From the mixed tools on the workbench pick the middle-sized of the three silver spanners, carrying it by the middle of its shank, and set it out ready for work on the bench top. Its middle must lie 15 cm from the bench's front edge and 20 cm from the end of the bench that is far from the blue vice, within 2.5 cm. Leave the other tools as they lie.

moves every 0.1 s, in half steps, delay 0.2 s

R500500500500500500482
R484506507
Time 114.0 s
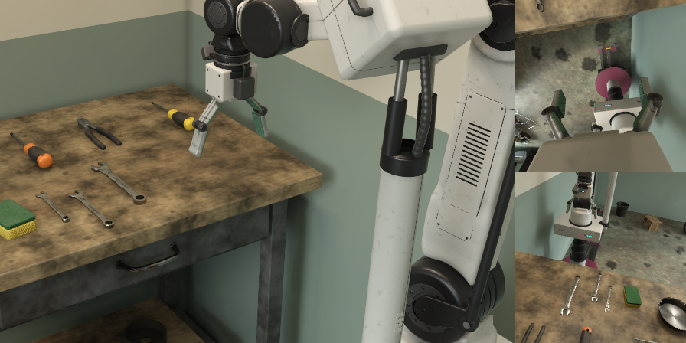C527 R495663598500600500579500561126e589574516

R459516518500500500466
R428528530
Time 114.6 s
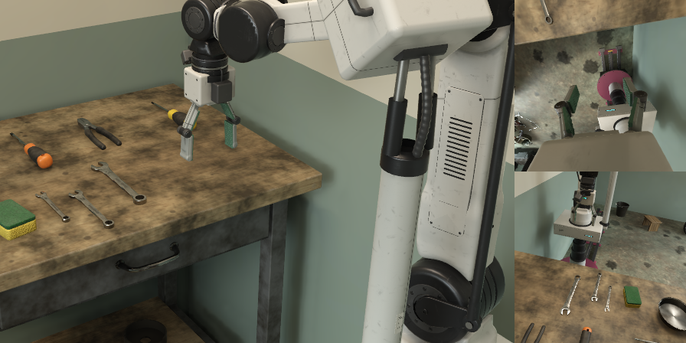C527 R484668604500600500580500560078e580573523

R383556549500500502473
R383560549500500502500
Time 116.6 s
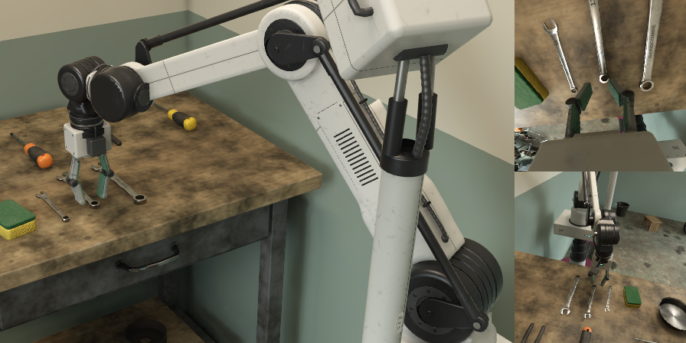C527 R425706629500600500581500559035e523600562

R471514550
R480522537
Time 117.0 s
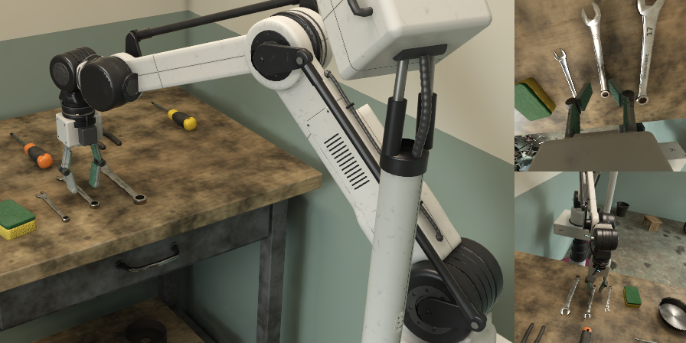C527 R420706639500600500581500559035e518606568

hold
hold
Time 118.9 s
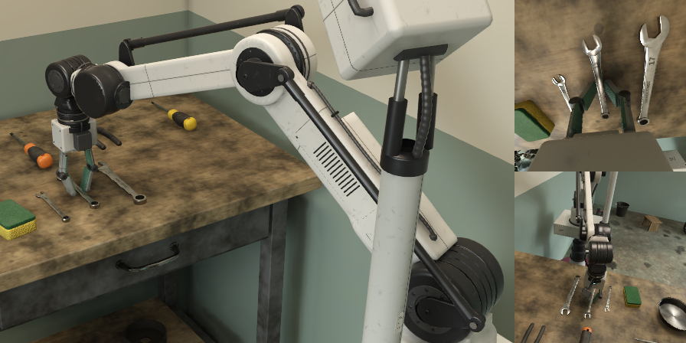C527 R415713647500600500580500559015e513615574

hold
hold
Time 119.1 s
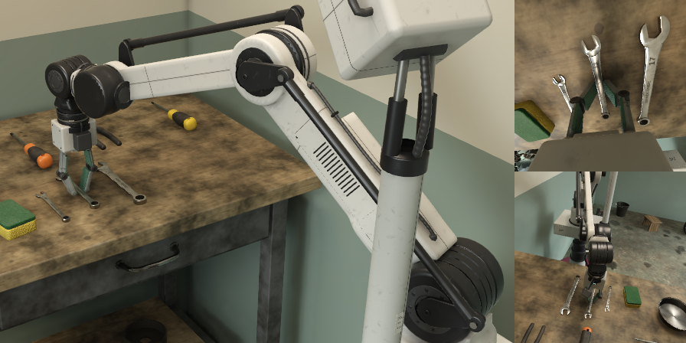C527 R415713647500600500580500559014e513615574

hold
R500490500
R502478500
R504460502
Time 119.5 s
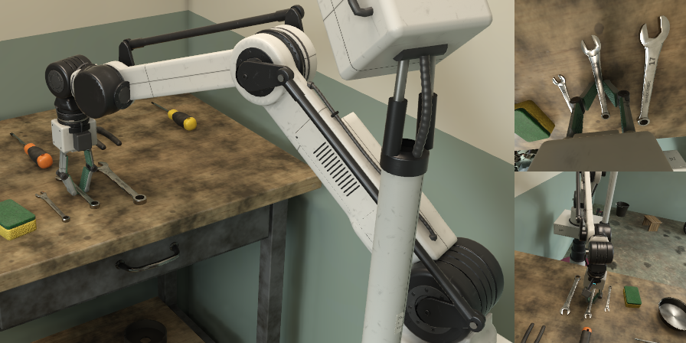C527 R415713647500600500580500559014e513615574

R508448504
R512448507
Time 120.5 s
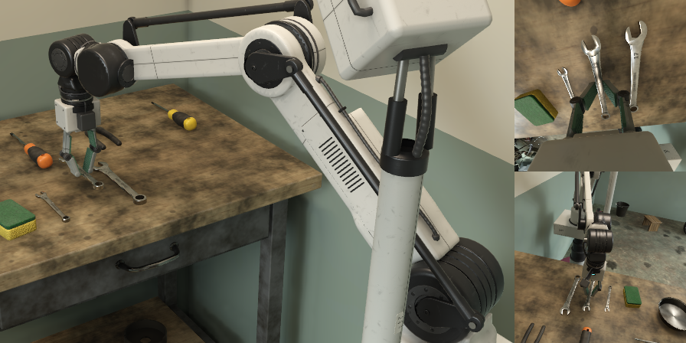C527 R418703648500600500580500559014e516611573

R525498513
R555494525
R588490541
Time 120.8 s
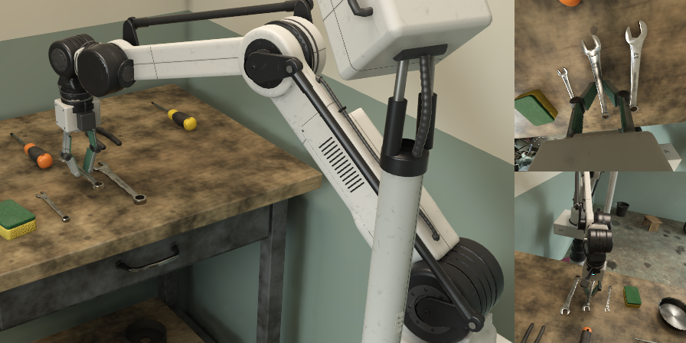C527 R418703648500600500580500559014e516611573

R611488553
R625490559
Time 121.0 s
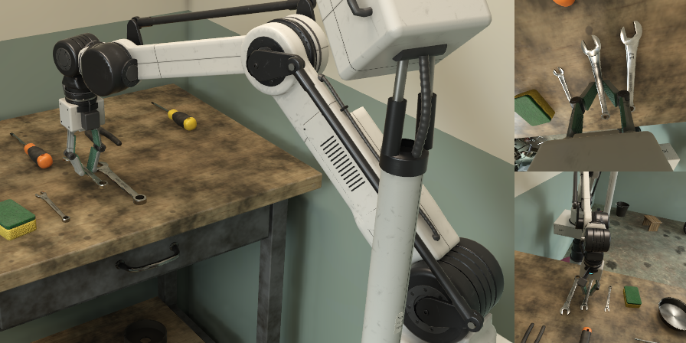C527 R421702650500600500580500559014e518609573

R631492562
R631494560
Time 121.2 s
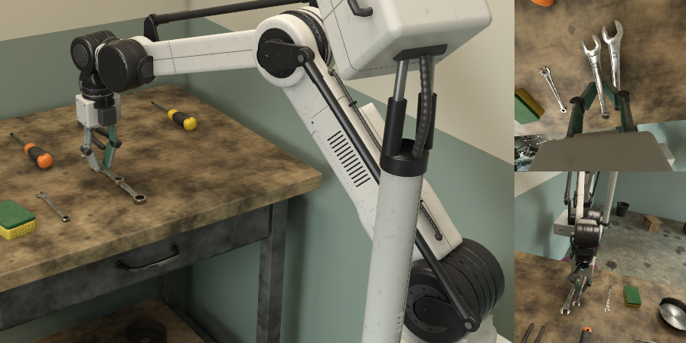C527 R430701654500600500580500559014e523606573

R631498560
R631504562
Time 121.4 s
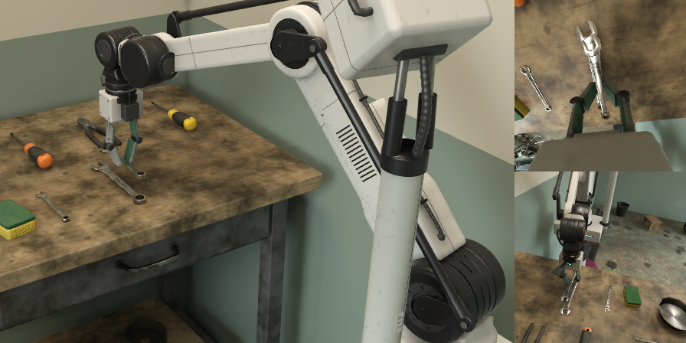C527 R441701659499600500580501559014e528603574

R629512562
R627522559
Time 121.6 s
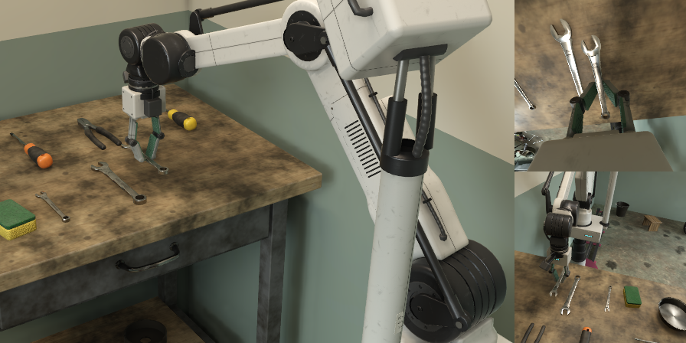C527 R452700664499600500580501559014e534600575

R621534555
R598544546
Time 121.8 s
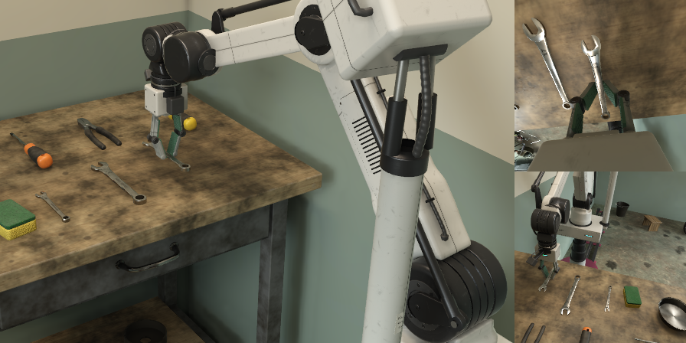C527 R463701669499600500580501559014e538598576

R570548532
R539544518
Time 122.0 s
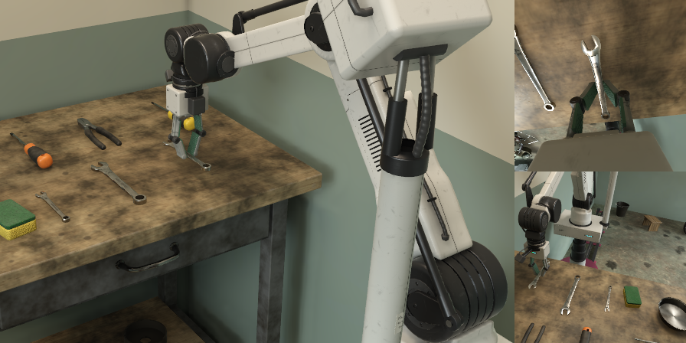C527 R473704674499600500580501559014e542597578

R520536509
R508524504
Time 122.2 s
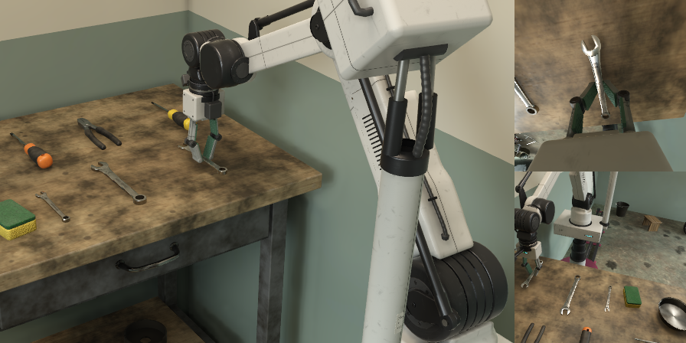C527 R480708678499600500580501559014e544598580

R502516502
hold
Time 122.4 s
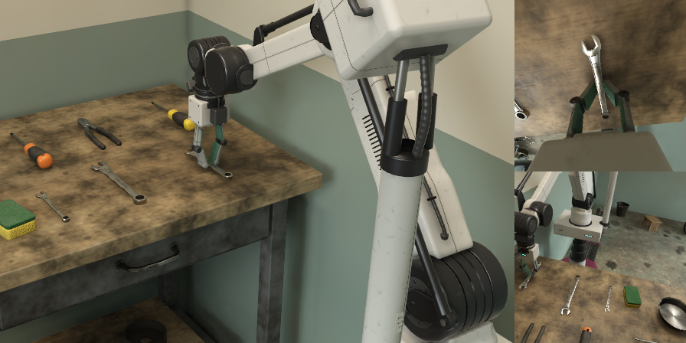C527 R483711679500600500580500559014e544599582

hold
hold
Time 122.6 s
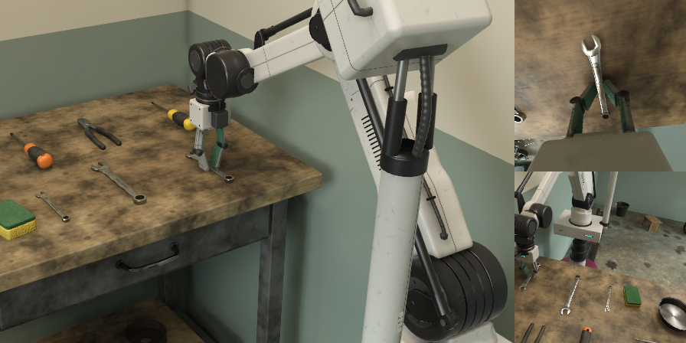C527 R483713679500600500580500559014e544599582

R500502500500500500520
hold
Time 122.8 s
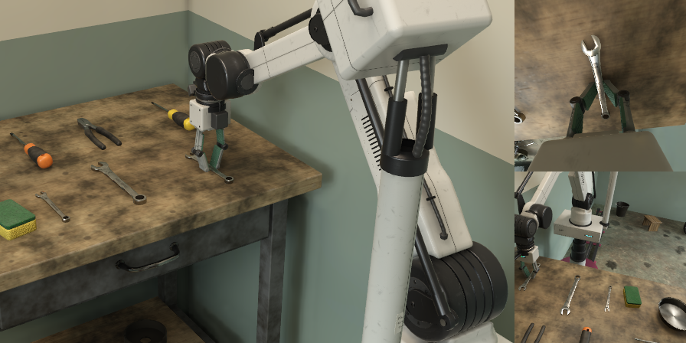C527 R483713679500600500580500559014e544599582

hold
R500502500
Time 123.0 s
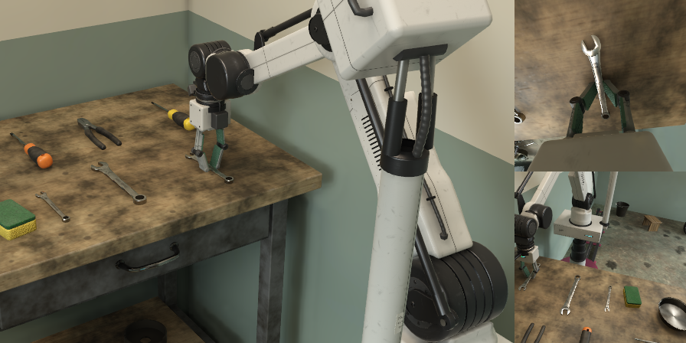C527 R483713679500600500580500559017e544599582

hold
hold
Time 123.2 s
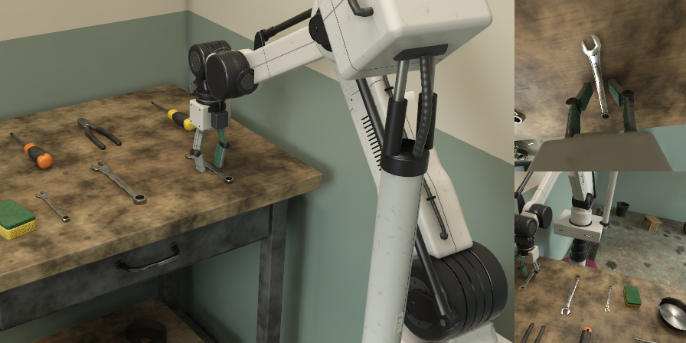C527 R483713679500600500580500559034e544599582

R500500500
R500484500
R500464498500500500526
R502438496
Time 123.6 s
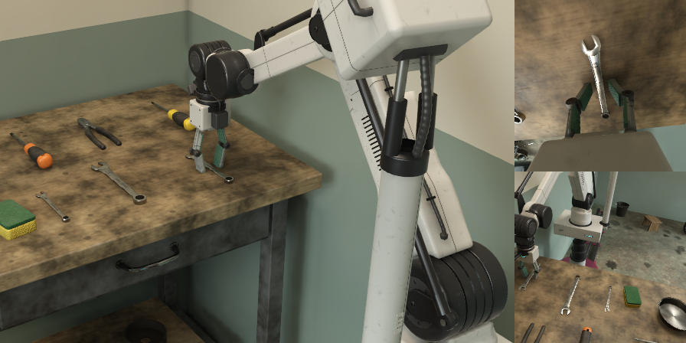C527 R483713679500600500580500559034e544599582

R506420492
R511408487
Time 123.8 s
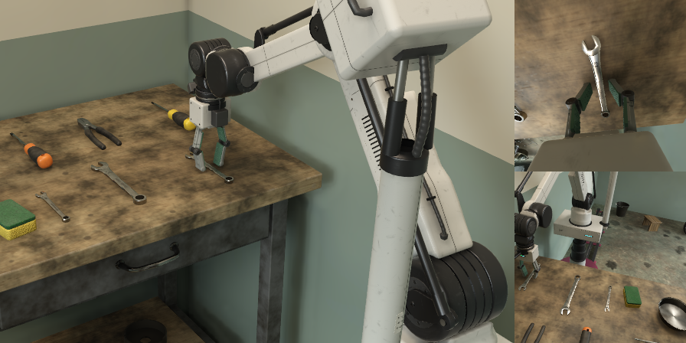C527 R483711679500600500580500559037e544599582

R515406479
R522408471
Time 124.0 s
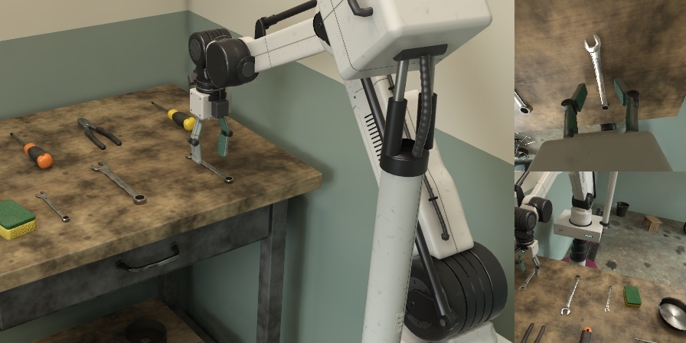C527 R483705678500600500580500559060e546596579

R526414465
R528424460
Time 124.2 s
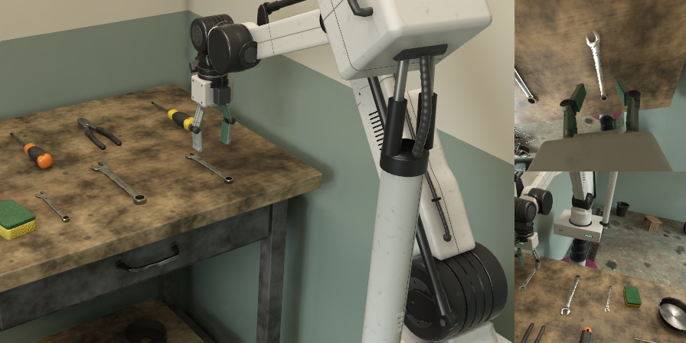C527 R484697677500600500580500559060e548593576

R528440460
R520462471
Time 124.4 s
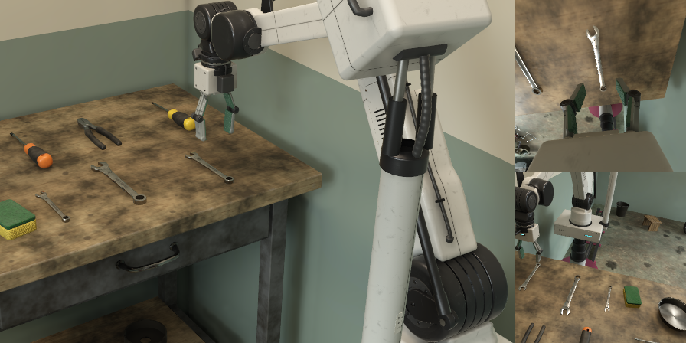C527 R486689674500600500580500559060e551590571

R511482485
hold
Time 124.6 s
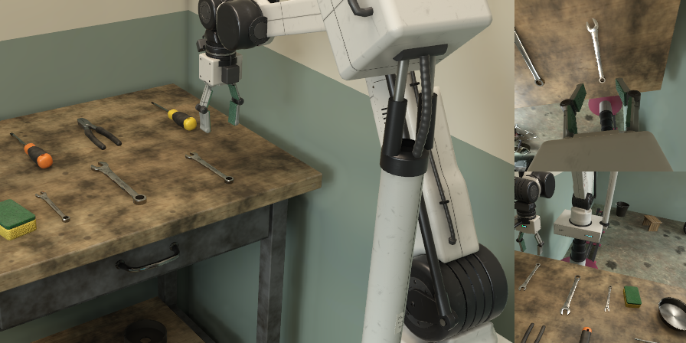C527 R489683671500600500580500559060e554587567

hold
hold
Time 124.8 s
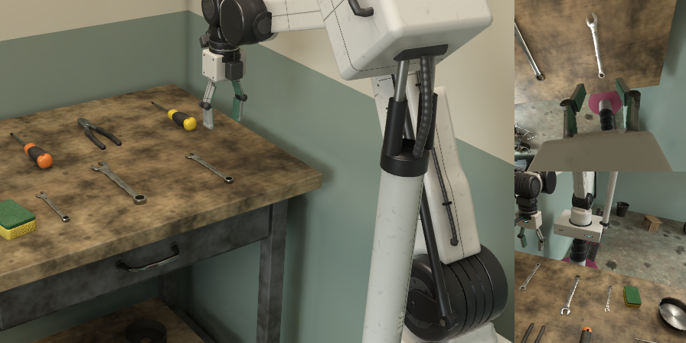C527 R490681669500600500580500559060e555585565

hold
hold
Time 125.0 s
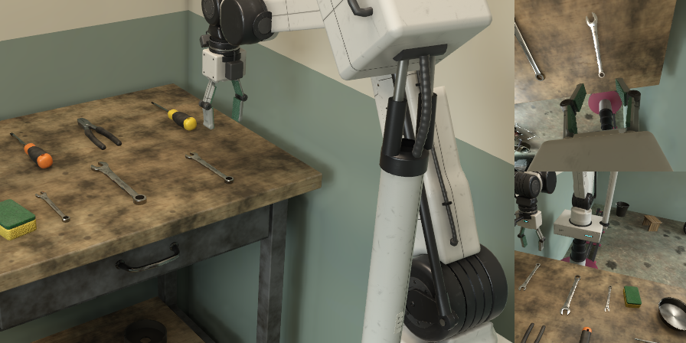C527 R490681669500600500580500559060e555585565

hold
hold
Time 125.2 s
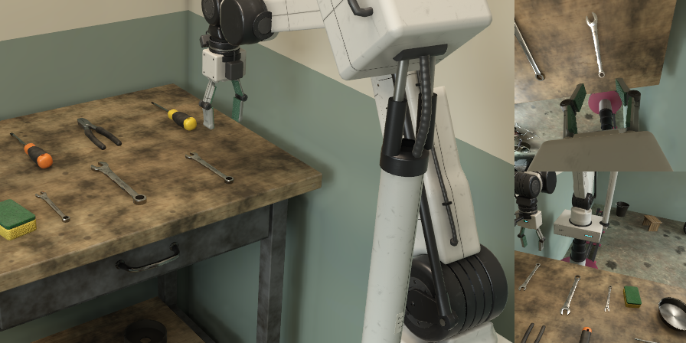C527 R490681669500600500580500559060e555585565

hold
hold
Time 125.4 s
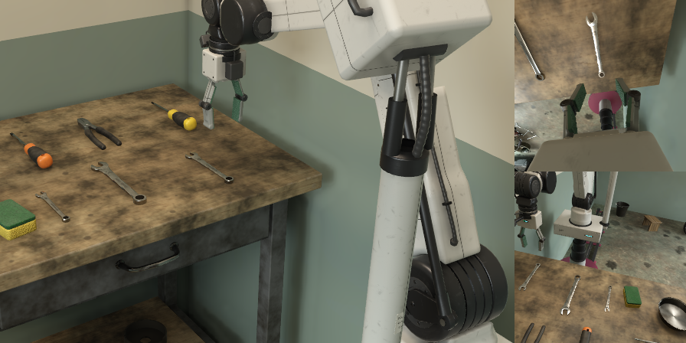C527 R490681669500600500580500559060e555585565

hold
hold
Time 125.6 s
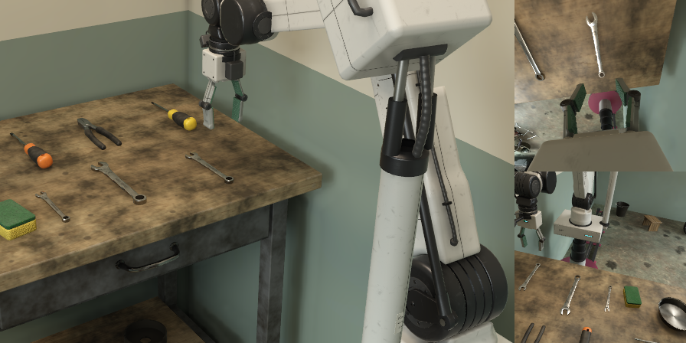C527 R490681669500600500580500559060e555585565

done
